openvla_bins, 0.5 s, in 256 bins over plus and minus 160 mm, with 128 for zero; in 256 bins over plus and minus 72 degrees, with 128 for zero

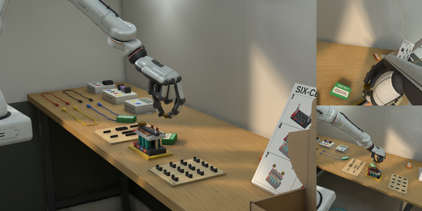R 26 19 1759, 5 97 24, 93 4 -36, 17, tips 22 49 176, 33 87 178, 8 86 178, -15 61 79, -31 60 72. Camera 567, -3 -97 -24

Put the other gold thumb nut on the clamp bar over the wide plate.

101 149 72 128 125 127 4 128 128 128 128 128 128 128 128 128 128 128 128 128 128 128
